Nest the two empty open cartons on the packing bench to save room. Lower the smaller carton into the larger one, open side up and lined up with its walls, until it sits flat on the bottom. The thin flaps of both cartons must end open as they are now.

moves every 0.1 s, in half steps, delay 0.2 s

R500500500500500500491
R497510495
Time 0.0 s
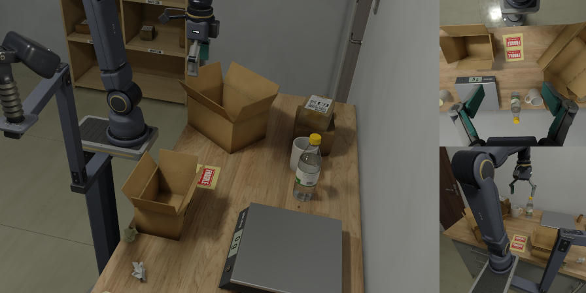C536 R487621505500600500523500597096e419579531

R492526486500500500474
R484542477
R479558468500500500460
R475570461500500500460
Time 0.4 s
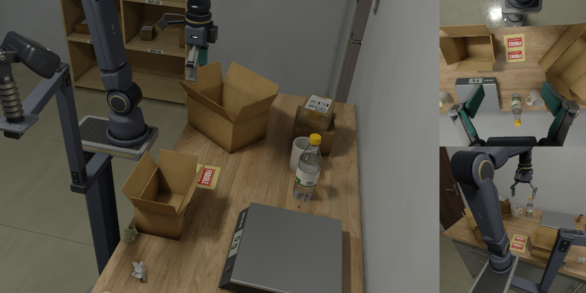C536 R486625503500600500523500597096e418579531

R472576456500500500460
R472578456500500500466
R473580458
R476574463
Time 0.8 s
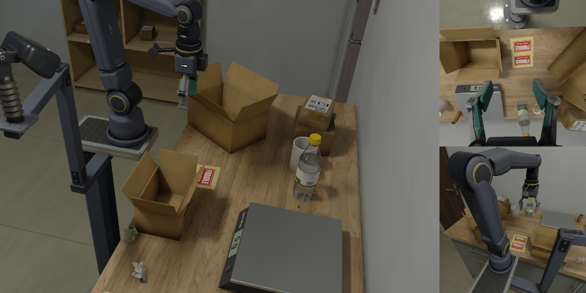C536 R480641494500600501523499597066e416580531

R482564469
R488550479
R490534487497500499500
R493518492
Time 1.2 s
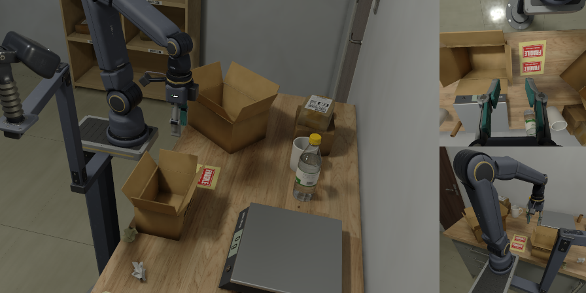C536 R476657486500600501523499597045e419579530

R499506498
hold
hold
R502502499
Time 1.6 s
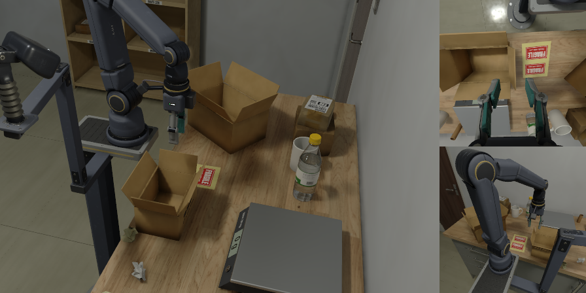C536 R475661485500600500523500597045e420579530

R507518496
R513538495
R516556495
R516570495
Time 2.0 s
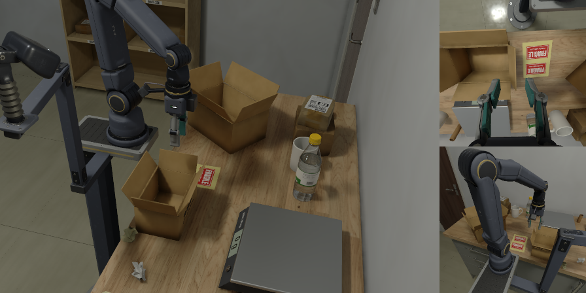C536 R476664485500600500523500597045e422579529

R510578497
R502578496
R499572494
R498564492
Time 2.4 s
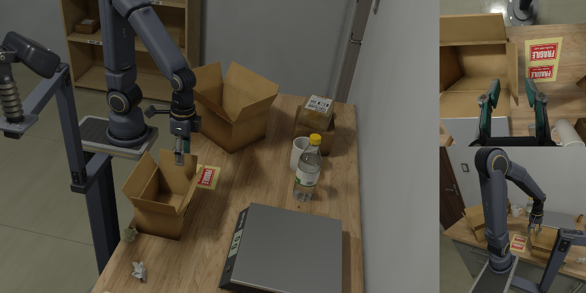C536 R479680484500600500523500597045e433578524

R498552492
R498540492
R499530494
R499522498
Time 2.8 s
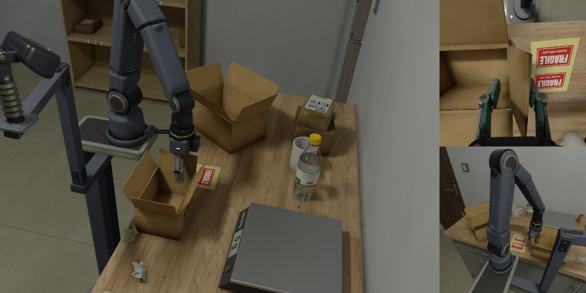C536 R478693482500600500523500597045e445579519

R500512500
hold
hold
R500500500500500500485
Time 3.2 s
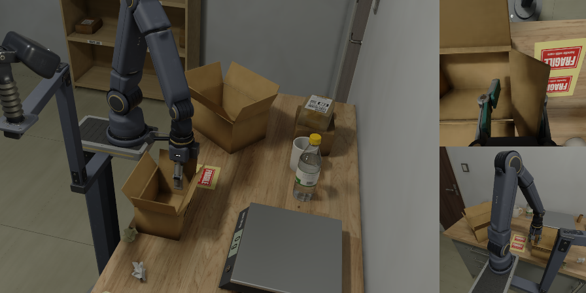C536 R478697481500600500523500597045e450581516

R500500500500500500460
R500500500500500500460
R500500500500500500460
R500500500500500500460
hold
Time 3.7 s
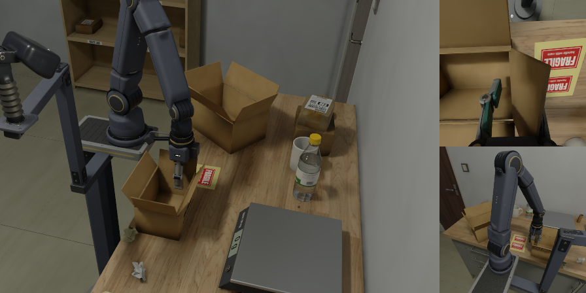C536 R478697481500600500523500597037e450581516

hold
hold
hold
hold
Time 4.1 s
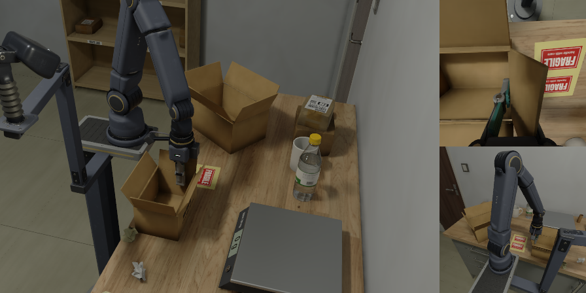C536 R478697481500600500523500597004e450581516

hold
hold
hold
R500496500
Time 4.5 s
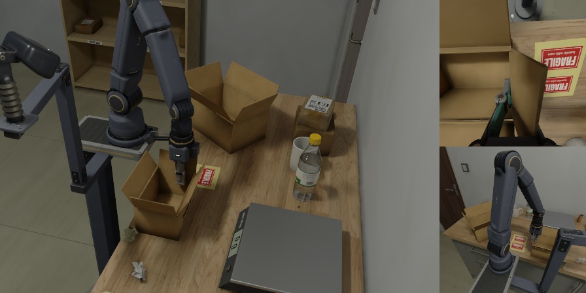C536 R478697481500600499523501597002e450581516

R500480500
R500458500
R501434502
R502418503
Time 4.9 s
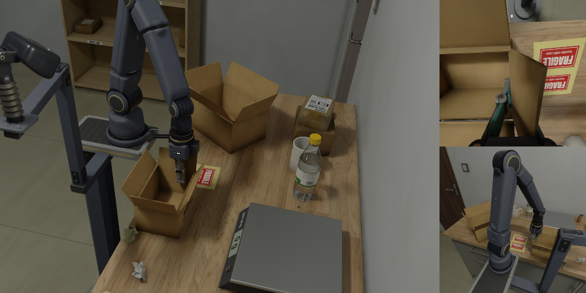C536 R478694481500600500523500597002e448580517

R504408514500496500500
R505404527501490502500
R505408544501484502500
R506416557500478500500
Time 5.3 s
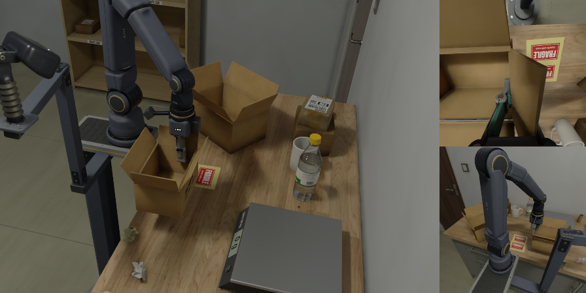C536 R478675484501600500521500598002e433578524

R510426568500476500500
R516434579503476501500
R517442585503478501500
R519450591502478499500
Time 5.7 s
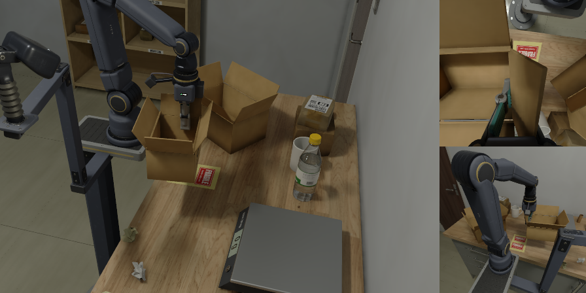C536 R480657497500600499505501600002e417579530

R521458595502476499500
R523464595501476502500
R524470600501476502500
R525476601502476499500
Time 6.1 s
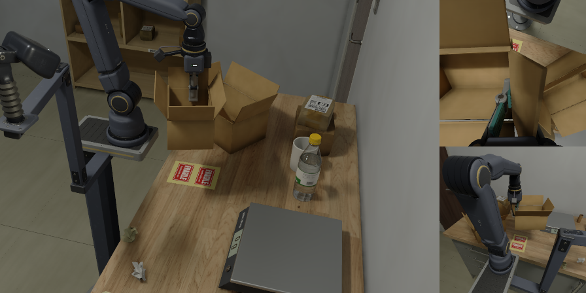C536 R484646517500600499488501599002e411581531

R525480601502476499500
R525484601503476501500
R526488603503474501500
R526490603502474499500
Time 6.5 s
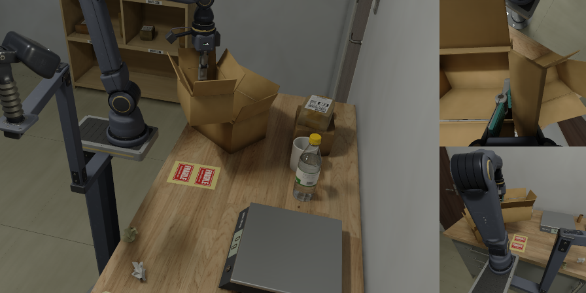C536 R490641539500600499470501595002e415580529

R527494605502476499500
R528498604503476501500
R527500602503474501500
R526504600502474499500
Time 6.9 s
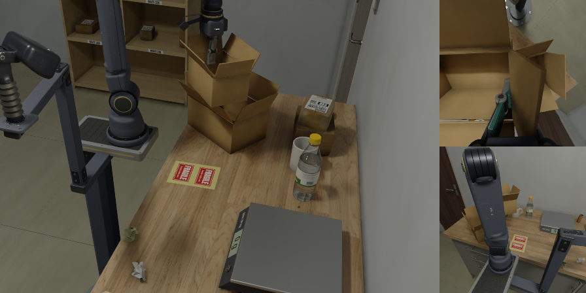C536 R495639561500600499453501588002e426578529

R524508593502478499500
R520508578503482501500
R517508557503488501500
R512508537502494499500
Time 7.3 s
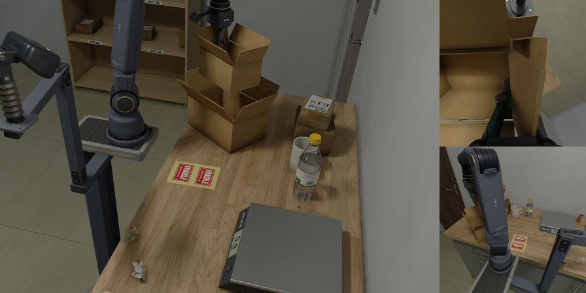C536 R501640581500600499438501579002e443579532

R508504518
hold
hold
hold
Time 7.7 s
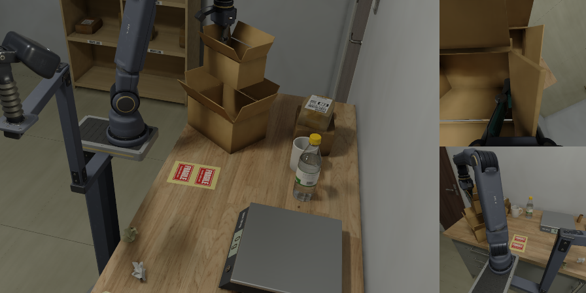C536 R503641588500600500435500576002e450580535

R498520501
R497542499
R499562498
R499576498
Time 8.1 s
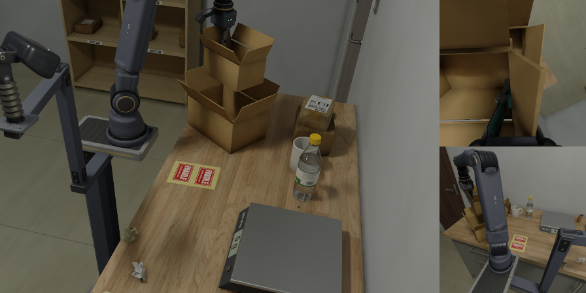C536 R503644588500600500435500576002e450580535

R497586499
R497586499
R500586500
R500582500
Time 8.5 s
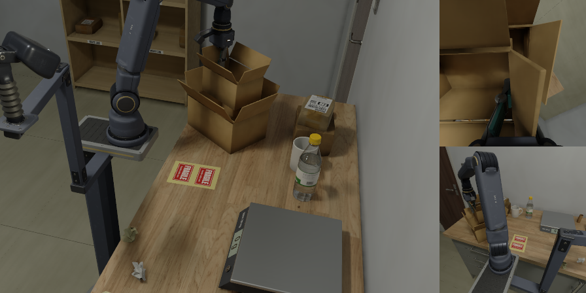C536 R503662588500600500435500576002e453581536

R500574500
R500566500
R500556500
R500548500
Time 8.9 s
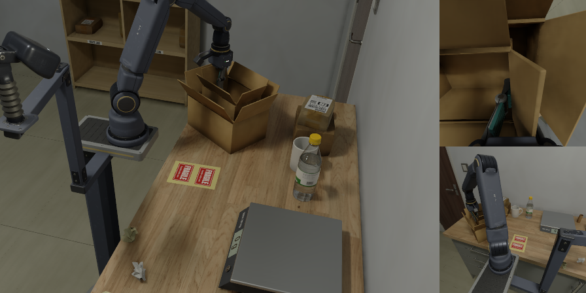C536 R503679588500600500435500576002e460584539

R500542500
R500536500
R500530500
R500524500
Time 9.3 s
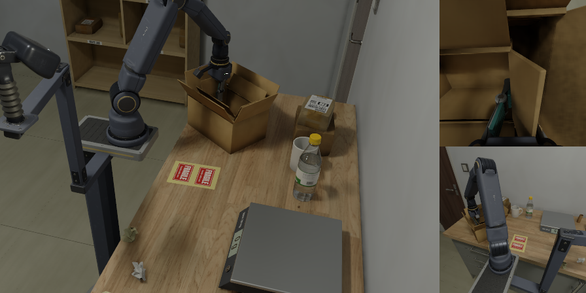C536 R503689588500600500435500576002e466587541

R500518500
R500516500
hold
R499502498
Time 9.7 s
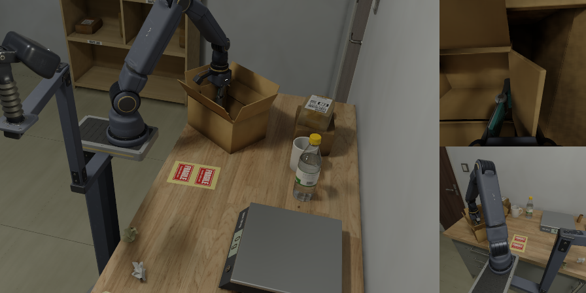C536 R503695588500600500435500576002e469589543

hold
hold
R500502500501500502522
hold
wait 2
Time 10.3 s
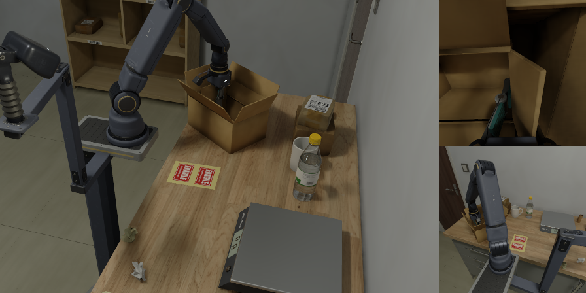C536 R503696588501600500435500576002e469589543

hold
hold
hold
hold
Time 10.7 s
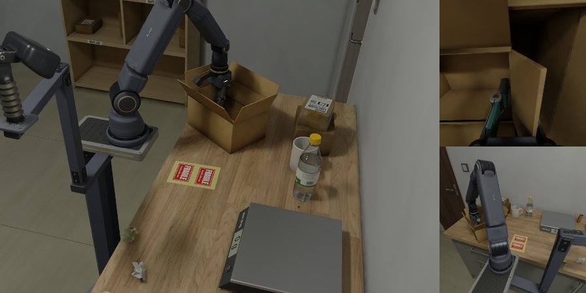C536 R503696588500600500435500576019e469589543

R500496500
R499480503
R496462505
R494450506
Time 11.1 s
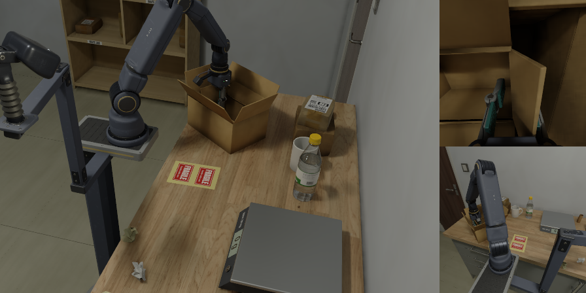C536 R503696588500600500435500576028e469589543

R495442507
R494432506
R496424505498500501507
R499416503
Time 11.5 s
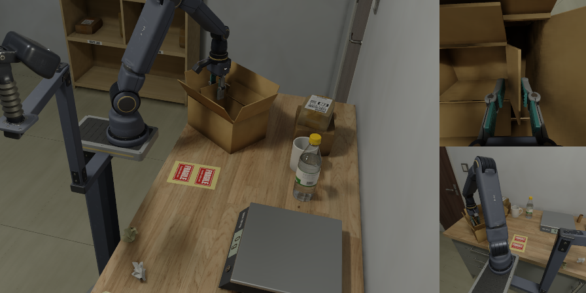C536 R502685589500600500435500576028e464586541

R500406500500500500520
R500400500
R500402500500500500528
R500412500
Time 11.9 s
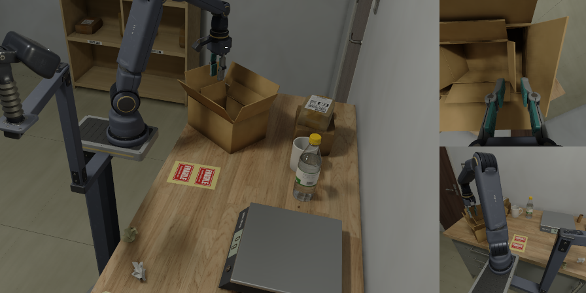C536 R501666590500600500435500576028e455582537

R500426500498500501520
R500448500
R501466502
R501484502
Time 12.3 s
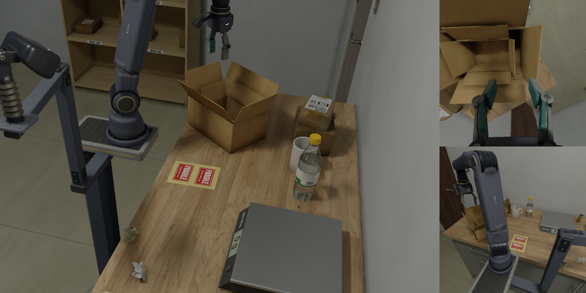C536 R501645589500600500435500576060e450580536

R500496500
hold
hold
hold
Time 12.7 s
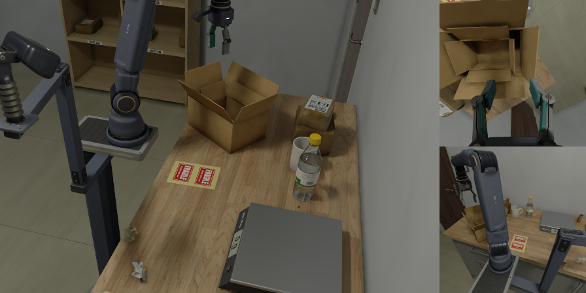C536 R501642590500600500435500576060e450580536

hold
hold
hold
hold
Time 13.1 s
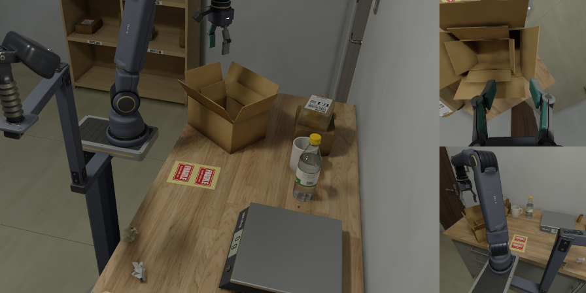C536 R501642590500600500435500576060e450580536

hold
hold
hold
hold
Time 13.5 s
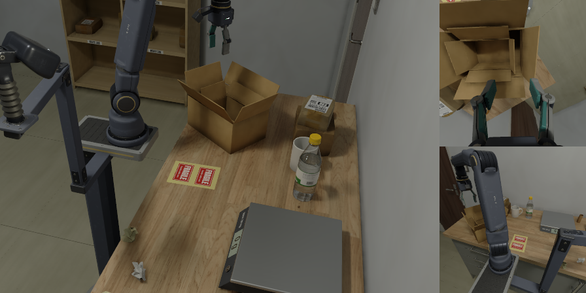C536 R501642590500600500435500576060e450580536

done
